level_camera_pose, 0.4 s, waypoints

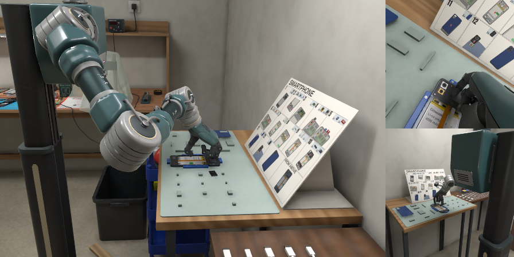R 40 434 943, -15 98 12, 99 14 10, 38, tips 15 10 114, 15 84 115, 6 44 74, -9 40 66, -22 40 59. Base. Camera 1306, 1 33 94, 100 -2 0
R510609486485598512599514510038t500500500i500500500m500500500r500500500l500500500 B500500500

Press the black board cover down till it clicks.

R510613486482598512598517510038t500499500r500500499
